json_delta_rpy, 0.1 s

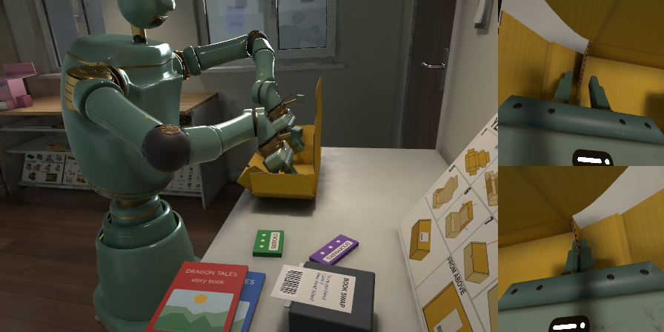R 607 -119 38, 56 0 -83, 0 -100 0, 2. L 581 124 67, 53 0 -85, -5 -100 -3, 30. Base. Camera 700 -968 440, -25 90 -37, 97 24 -6

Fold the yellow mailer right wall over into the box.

{"right": {"grip": 0.00}, "left": {"position": {"x": -12.2, "y": 1.8, "z": 13.6}, "rotation": {"roll": 1.2, "pitch": 2.3, "yaw": -3.3}, "grip": 0.33}}
